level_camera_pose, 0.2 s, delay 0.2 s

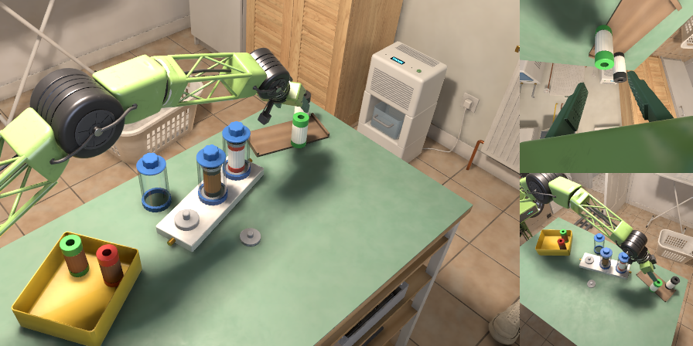R 114 880 1177, 34 77 53, -91 13 40, 68. Base. Camera 1054, 2 69 72, 100 -3 0
R529720544534577553409513540068 B500500500

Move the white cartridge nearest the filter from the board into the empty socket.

R532733546536574556416500554068
